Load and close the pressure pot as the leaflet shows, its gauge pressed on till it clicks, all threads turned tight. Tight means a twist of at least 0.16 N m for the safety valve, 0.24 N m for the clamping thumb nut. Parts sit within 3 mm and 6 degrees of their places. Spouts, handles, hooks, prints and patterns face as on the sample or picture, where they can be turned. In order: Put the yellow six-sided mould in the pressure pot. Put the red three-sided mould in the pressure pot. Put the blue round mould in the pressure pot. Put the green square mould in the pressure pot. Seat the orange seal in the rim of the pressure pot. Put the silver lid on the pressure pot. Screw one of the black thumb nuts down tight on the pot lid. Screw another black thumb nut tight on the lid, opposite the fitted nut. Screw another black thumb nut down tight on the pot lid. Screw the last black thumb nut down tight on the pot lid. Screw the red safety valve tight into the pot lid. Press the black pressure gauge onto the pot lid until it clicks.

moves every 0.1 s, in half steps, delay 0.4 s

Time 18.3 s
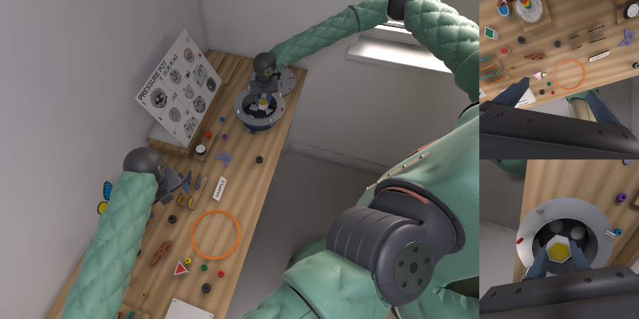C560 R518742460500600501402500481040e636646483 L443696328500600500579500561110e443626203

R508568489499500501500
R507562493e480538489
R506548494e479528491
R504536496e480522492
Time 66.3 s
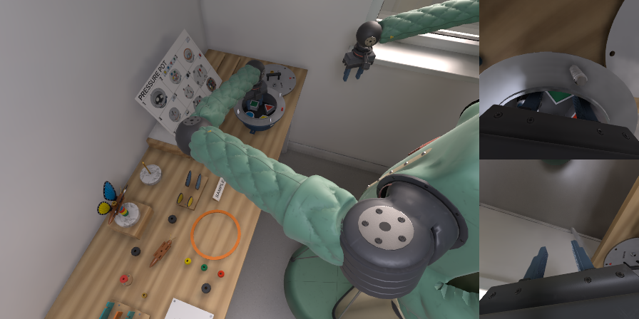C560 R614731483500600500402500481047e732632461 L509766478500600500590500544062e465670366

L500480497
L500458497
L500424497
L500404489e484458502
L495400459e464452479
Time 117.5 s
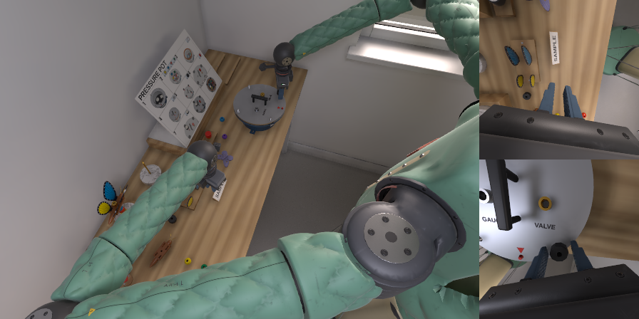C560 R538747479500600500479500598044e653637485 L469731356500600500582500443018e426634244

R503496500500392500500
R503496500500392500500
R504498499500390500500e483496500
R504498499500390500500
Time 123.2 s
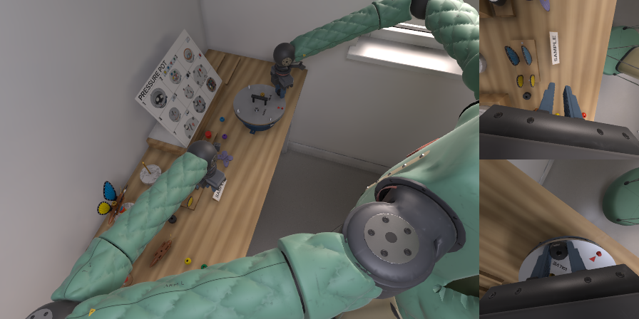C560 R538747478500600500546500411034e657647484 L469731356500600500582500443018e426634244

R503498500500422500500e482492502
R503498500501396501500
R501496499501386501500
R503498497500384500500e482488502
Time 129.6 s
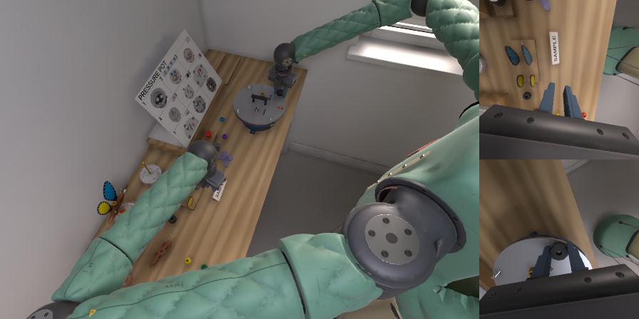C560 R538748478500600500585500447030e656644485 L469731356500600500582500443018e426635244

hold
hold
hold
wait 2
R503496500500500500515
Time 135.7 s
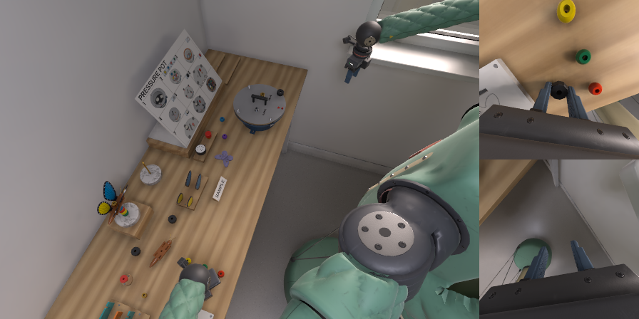C560 R614731483500600500571500571045e730630462 L463771278500600500586500551030e456629186

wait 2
L503478500
L503454500
L503424500500494500500
L503400506500488500500
L508384524500480500500
R503498500 L509386545500476500500
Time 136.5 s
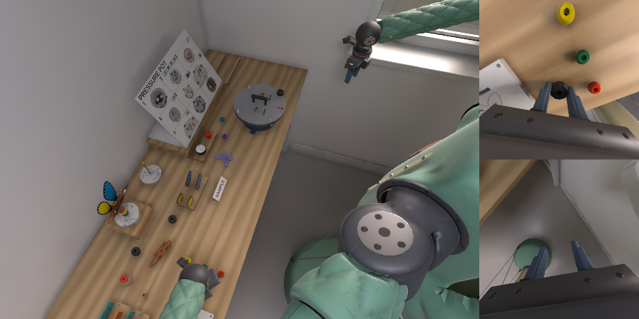C560 R614731483500600500571500571045e730630462 L463766278500600500586500551030e458628183

L513404576499474499500
L518434603499472499500
L518464623500470500500
L521486628500470500500
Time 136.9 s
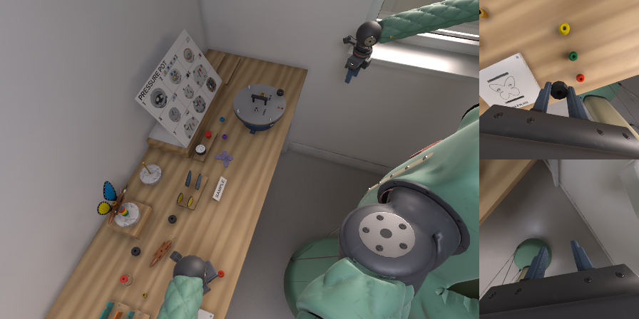C560 R615731483500600500571500571045e730630462 L464744283500600501579500561030e467623175

L521496625500472500500
L522496627501472501500
L525496624501470501500e418532646
L525496627503468500500e426526654
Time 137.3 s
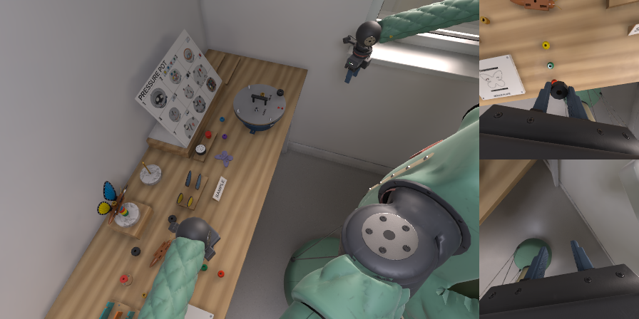C560 R614732484500600500571500571045e730630462 L467736307500600499564500577030e450630193

L521496626500468500500e436520653
L521498626500468500500e449524657
L522498624500468500500e460526651
L522498624503466500500e472526645
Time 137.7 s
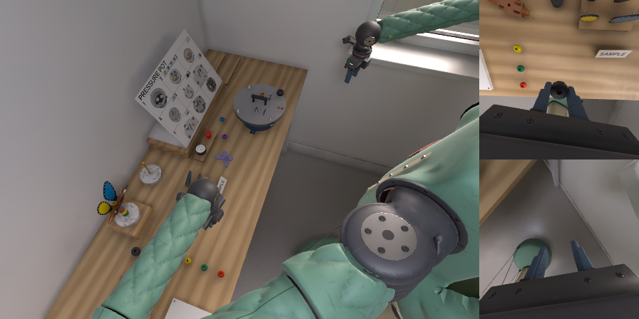C560 R614731483500600500571500571045e730631461 L472735334500600500546500589030e433637222

L522496624503466500500e480524642
L522496627503468500500e487522643
L521496625501470501500e496522643
L519498624501470501500e503518639
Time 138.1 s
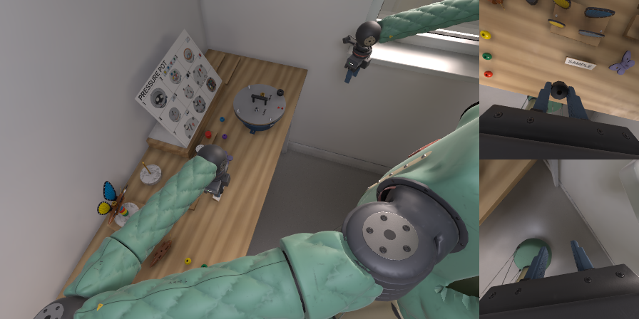C560 R614732484500600500571500571045e730630461 L476736361500600499523501597030e424641253

L519498627500470500500
L521498625501472499500
L521498625503474500500
L519496624501474501500e528514627
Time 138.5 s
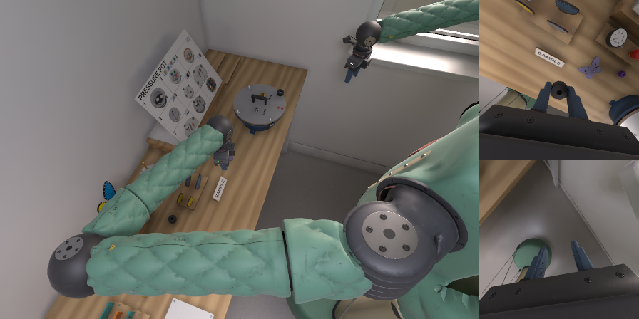C560 R614732484500600500571500571045e731630461 L480735388500600500500500600030e423645282

L519496624501476501500
L519496624503478500500
L519498621503478500500
L518498620501478501500e550514615
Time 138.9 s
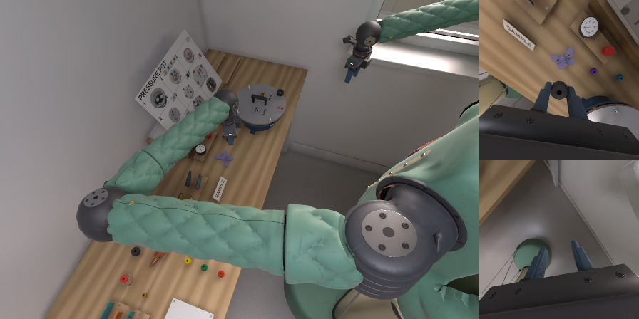C560 R614732484500600500571500571045e731630461 L485736416500600499480501598030e427649308

L515500606501482501500e550510604
L513504585501486501500e547514587
L507512551
L500520523
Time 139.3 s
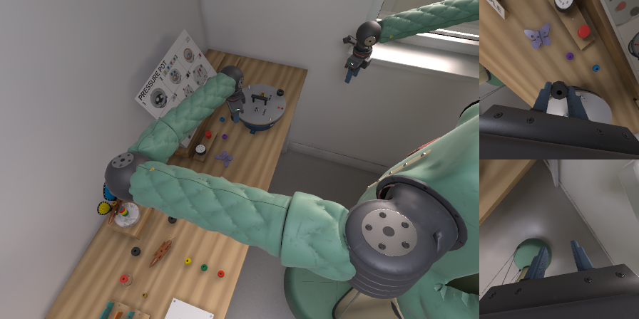C560 R614732484500600500571500571045e731630461 L489736442500600499464501593030e436652331

L497518503
L499512496
hold
hold
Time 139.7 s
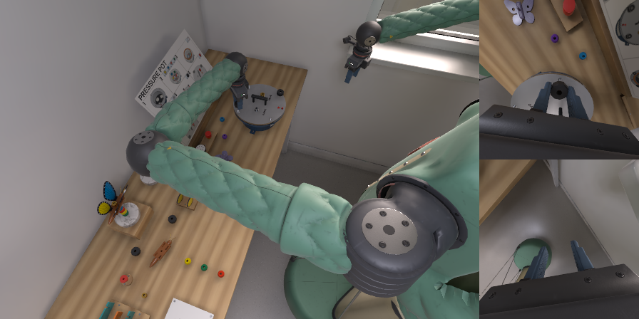C560 R614732484500600500571501571045e731630461 L491739456500600499458500591030e442654342

hold
hold
hold
hold
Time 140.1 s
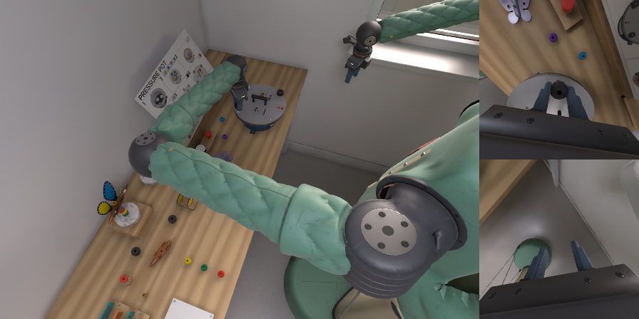C560 R614731484500600500571500571045e731630461 L491740456500600500458500591030e442655342

L499496496
L497496494
hold
hold
hold
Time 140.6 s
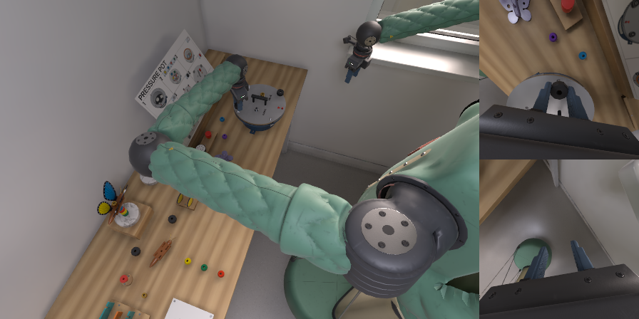C560 R614732484500600500571501571045e731630461 L491741456500600500459500591030e442655342

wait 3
L500500497
L500504497
L501508499
L501508499
L500508497
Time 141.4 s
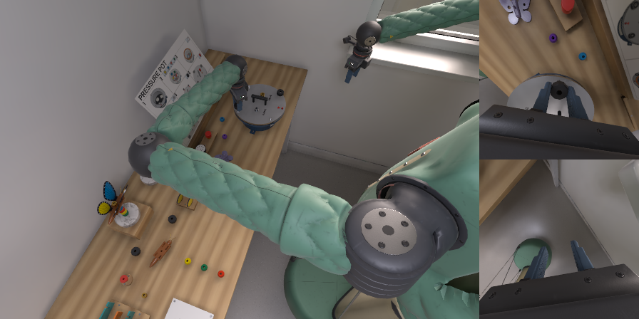C560 R614732484500600500571501571045e731630461 L491740455500600500458500591030e442655342

L499506496
L500508497
L500508497
L500506497
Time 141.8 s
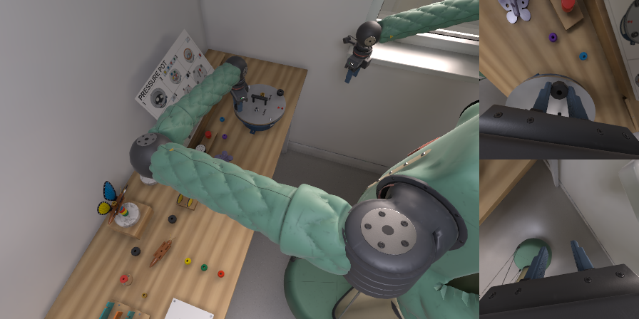C560 R614732484500600500571501571045e731630461 L491743456500600500458500591030e442656342

hold
hold
L501498496500546500500e507494515
L501500496500590500500
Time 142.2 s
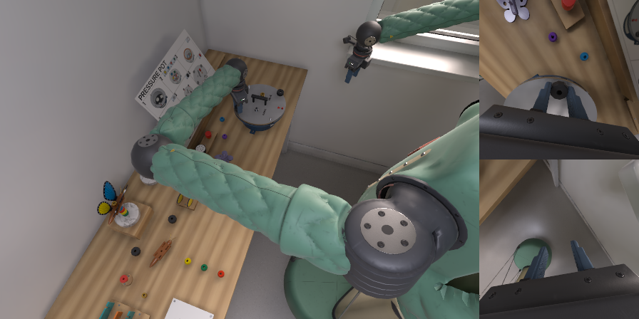C560 R614731484500600500571501571045e731630461 L491745456500600500458500591030e443658342

L500500494500610500500e507490518
L500500494500614500500
L500500494500614500500e509490520
L500500494500612500500
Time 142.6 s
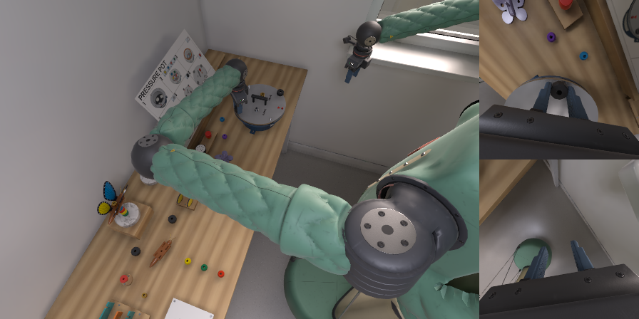C560 R614731484500600500571501571045e731630461 L491745456500600500479500598030e443656343

L500500494499612501500e510492521
L500500494499612501500
L500500494500612500500e509496517
L500500494499612501500
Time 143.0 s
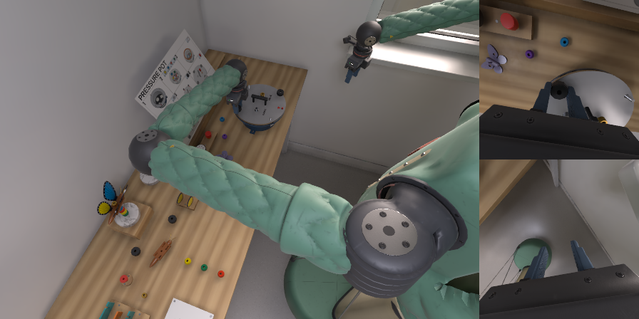C560 R614731484500600500571501571045e731630461 L491745456500600500556500583030e442652343

L500500494499614501500e510494518
L500500494500610500500e509492517
L500500494499610501500
L500500494499612501500e510496518
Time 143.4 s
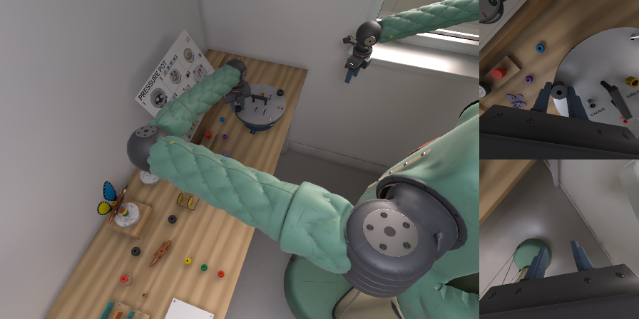C560 R614732484500600500571501571045e731630461 L491745456500600500599500516030e442650344

L499502496500612500500
L499502496500612500500e510496518
L499502496501612501500
L499502496501614501500
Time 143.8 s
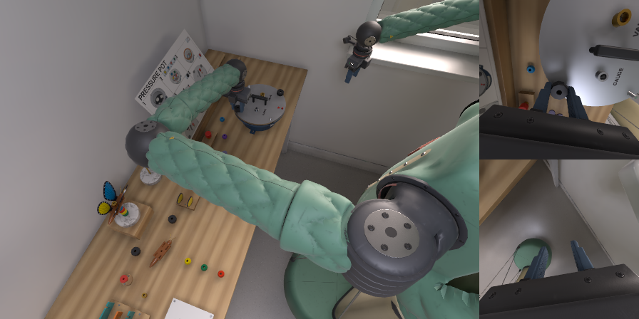C560 R614732484500600500571501571045e731630461 L491745456500600500579500439030e442647345

L499502496500612500500e510500515
L499502496500614500500
L500502497501612501500e509496514
L500502497501610501500
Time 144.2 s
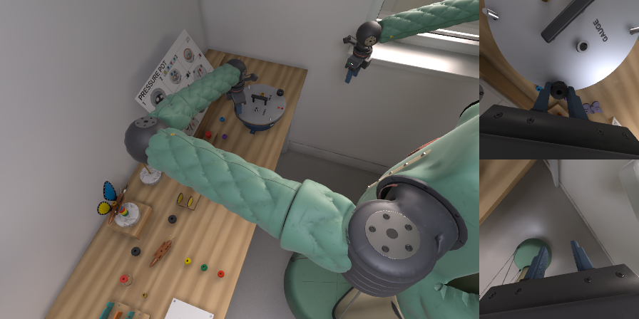C560 R615731484500600500571501571045e731630461 L491745456500600500511500401030e443645346

L500502497500612500500
L500502497500610500500e510500515
L500502497500614500500
L501502496500606500500
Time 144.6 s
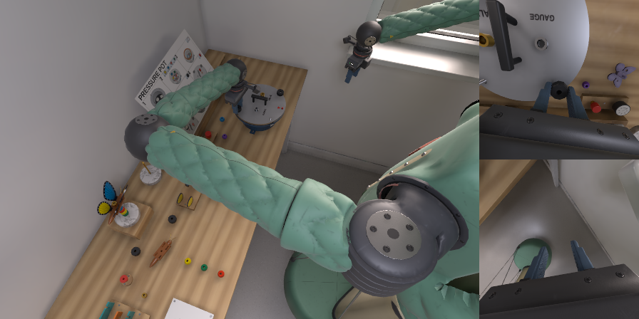C560 R614732484500600500571500571045e731630461 L491745456500600500434500425030e443643347

L500502497500568500500e509506511
L499502496500526500500
hold
hold
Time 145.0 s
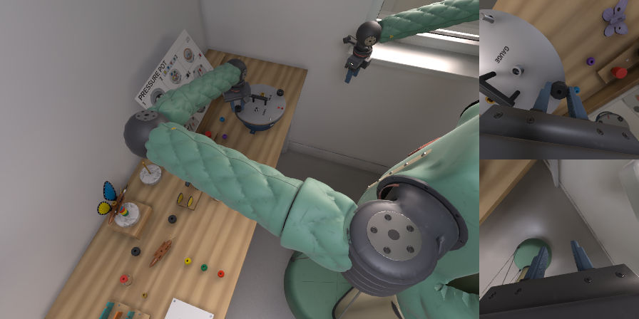C560 R614731484500600500571501571045e731630461 L491745456500600500400500495030e443642348

L500496497
hold
hold
hold
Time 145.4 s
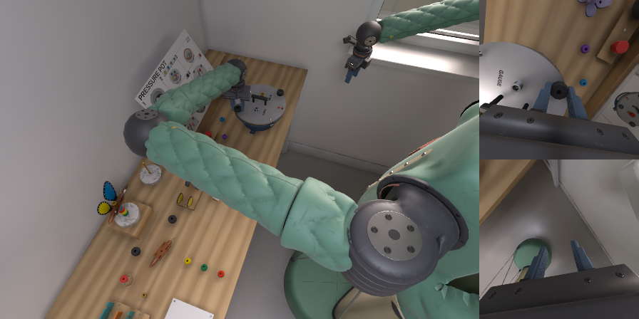C560 R615732484500600500571501571045e731630461 L491745456500600500401500515030e443641348

hold
hold
hold
hold
L500496497500500500514
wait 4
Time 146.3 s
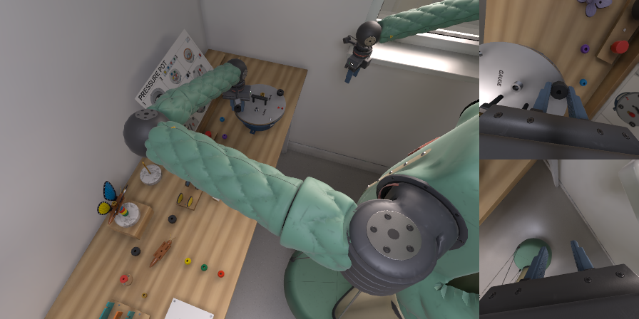C560 R614731484500600500571501571045e731630461 L491745456500600500401500515030e443641348

L501500496500472500500
L499502496500428500500
L499502496501400499500e506516506
L499498496503392500500
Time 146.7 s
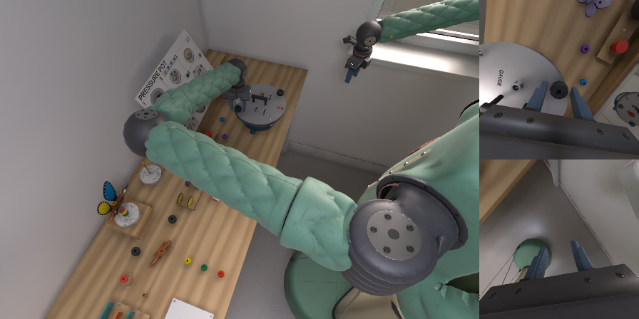C560 R614731484500600500571501571045e731630461 L491745456500600500401500515044e443641348

L500496497501392501500
L500498497500390500500e507516507
L500496497500390500500
L500496497500388500500e507514507
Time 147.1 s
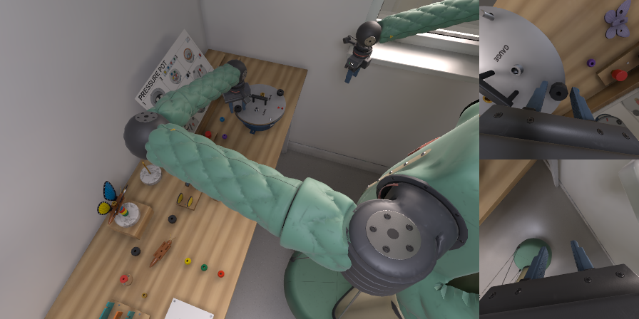C560 R614732484500600500571501571045e731630461 L491746456500600500411500454044e443642347

L500498497500388500500
L499498496500388500500e507516507
L499498496500390500500
L500496497500388500500e509518508
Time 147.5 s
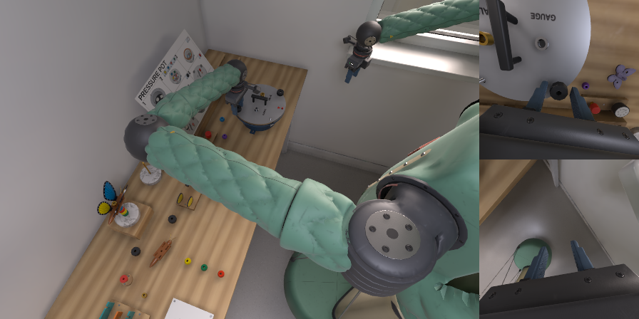C560 R614731484500600500571501571045e731630461 L491746455500600500472500404044e443644347

L500498497500392500500
L500496497500392500500e509518508
L500498497500390500500
L500496497500390500500e509520508
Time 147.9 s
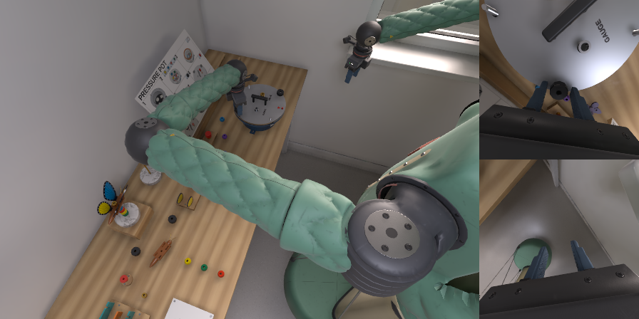C560 R614731484500600500571501571045e731630461 L491746455500600500551500414044e443646346

L500498497500388500500
L500496497503390500500e507518507
L500498497503390500500
L500496497500390500500e510520510
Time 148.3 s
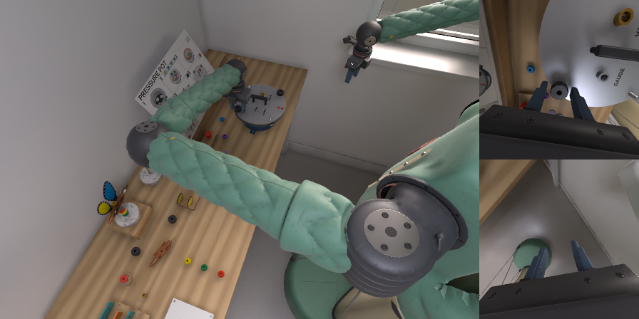C560 R614732484500600500571501571045e731630461 L491746455500600499597500476044e443649345

L500498497499390499500
L500498497500392500500e510520510
L501498496500390500500
L500496497501390501500e509520505
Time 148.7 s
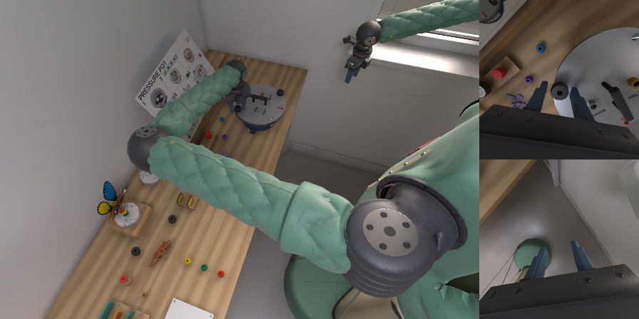C560 R614731484500600500571501571045e731630461 L491746455500600500584500555044e442652344

L500498497500390500500
L500496497500392500500e510522507
L500498497500390500500
L500496497501388501500e510522507
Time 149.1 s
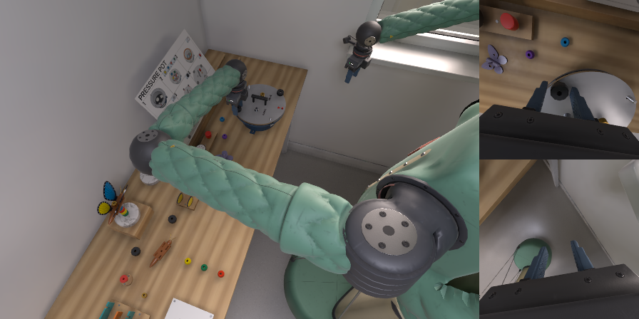C560 R614731484500600500571501571045e731630461 L491746455500600500518500598044e443655343

L501498496501416501500
L500496497503462500500
hold
L500498497500500500460
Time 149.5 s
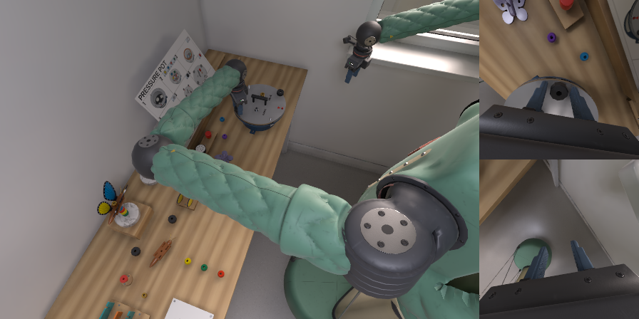C560 R614731484500600500571501571045e731630461 L491746455500600499442500581044e443659342

L500498497500502500460
L500496497500500500460
L501496496500500500469
hold
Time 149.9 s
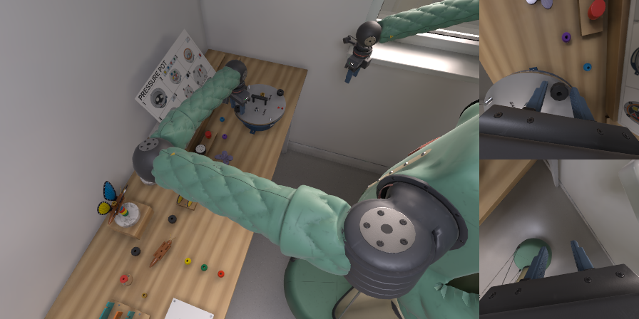C560 R614731484500600500571500571045e731630461 L491746455500600500429500570044e443660341

L500496497500528500500
L500496497500572500500e507490518
L500496497500602500500
L501496496500612500500e506486517
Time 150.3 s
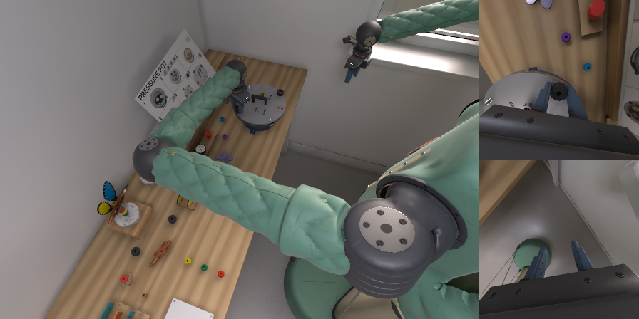C560 R614732484500600500571501571045e731630461 L491746456500600500429500570030e443660341

L501496496500612500500
L501496496500612500500e509488520
L500496494500612500500
L500496494499610501500e509488520
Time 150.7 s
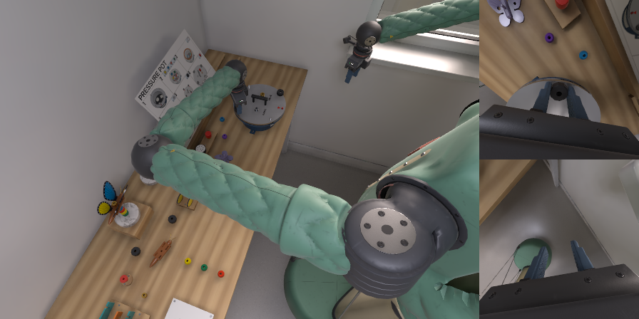C560 R614732484500600500571501571045e731630461 L491746456500600500485500599030e443657342

L500496494499612501500
L500496494500612500500e509490520
L500496494500610500500
L500496494499610501500e509490517
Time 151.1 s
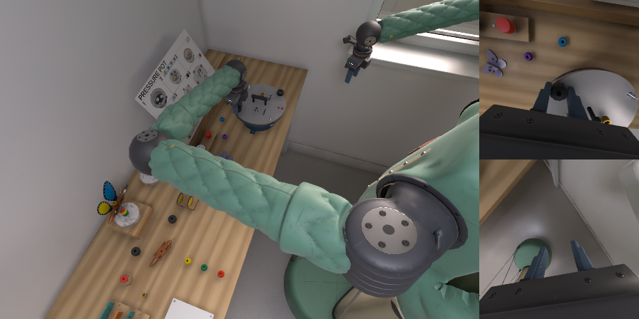C560 R614732484500600500571501571045e731630461 L491746456500600500561500579030e443653343

L500496494500610500500
L500496494500610500500e509494517
L500496494501610501500
L500496494500612500500e510496518
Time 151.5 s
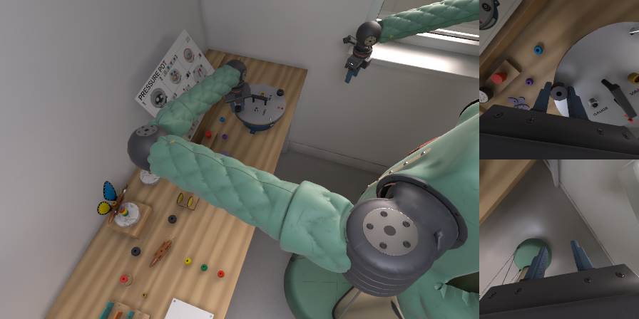C560 R614732484500600500571501571045e731630461 L491746456500600500600500510030e443650345

L498496493500610500500
L497496494501612501500e509494517
L497496494501610501500
L499496496500610500500e509496514
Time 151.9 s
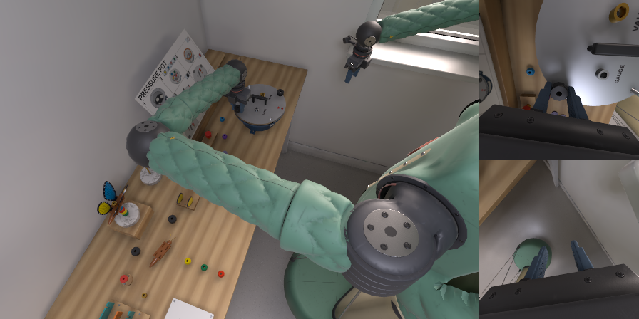C560 R614731484500600500571501571045e731630461 L491746456500600500576500435030e443648346

L499496496500612500500
L499496496501614501500e510494518
L499496496501610501500
L499496496500610500500
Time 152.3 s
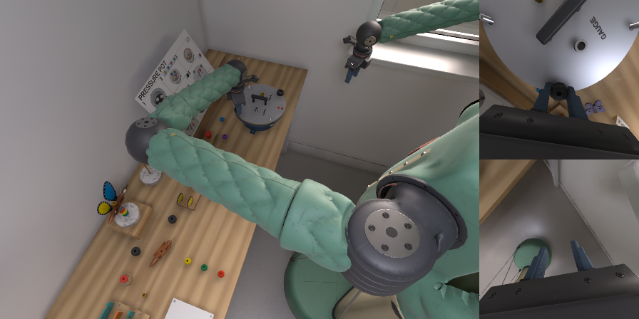C560 R615731484500600500571501571045e731630461 L491746456500600500506500400030e443645346

L499496496500610500500e509500514
L499496496500610500500
L499496496500610500500e509496514
L499496496500610500500
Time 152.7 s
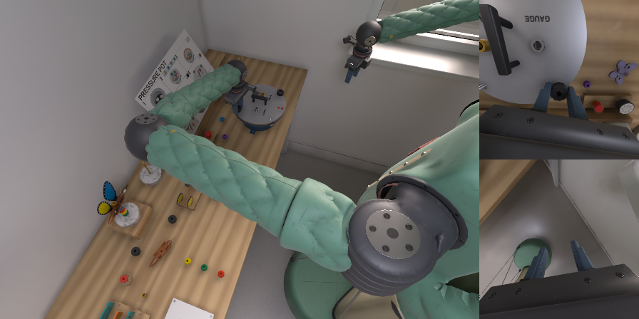C560 R614732484500600500571501571045e731630461 L491746456500600499431500428030e443644347

L499496496500584500500
L500496497500540500500
hold
hold
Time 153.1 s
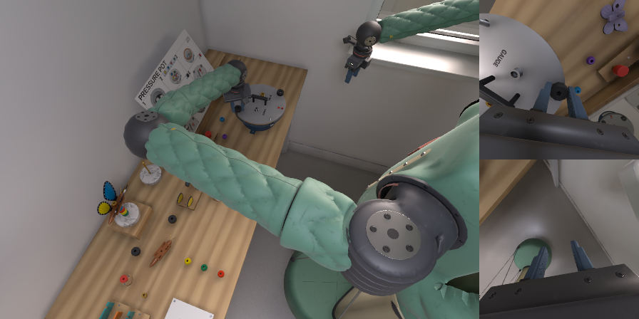C560 R614731484500600500571501571045e731630461 L491746455500600500400500500030e443641348

hold
hold
hold
hold
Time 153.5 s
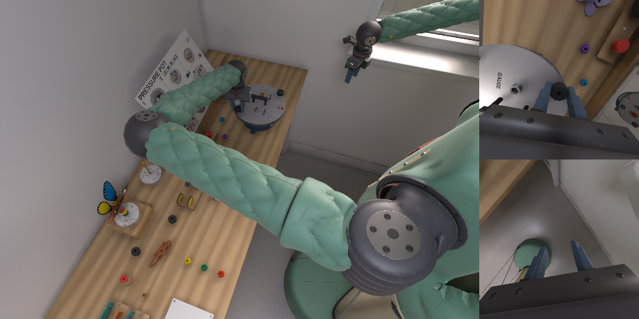C560 R614731484500600500571501571045e731630461 L491746455500600500402500517030e443642348

hold
L501496499500500500514
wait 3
L500498497500490500500
L499498496501448499500e507508510
L499498496501408499500
L499496496500390500500e509514511
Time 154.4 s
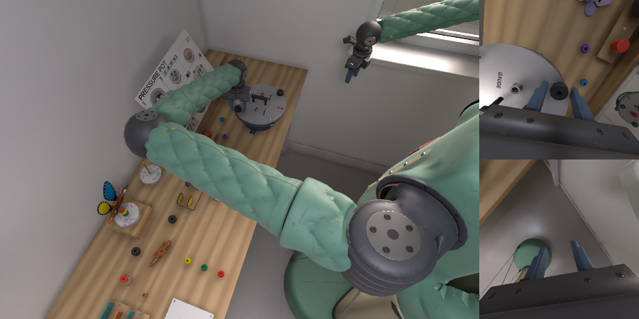C560 R614731484500600500571501571045e731630461 L491746456500600500402500517044e443642348

L501498496500386500500
L501494499500384500500e507516507
L500496497500386500500
L499496499500386500500e509512511
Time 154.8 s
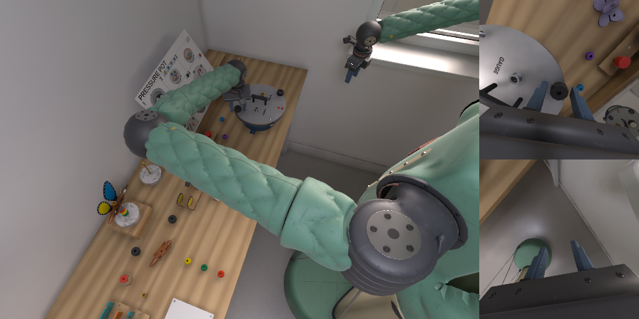C560 R614731484500600500571501571045e731630461 L491746456500600500404500473044e443642348

L499500496500386500500
L500498497500386500500
L500498497500386500500e509520508
L500496497500384500500
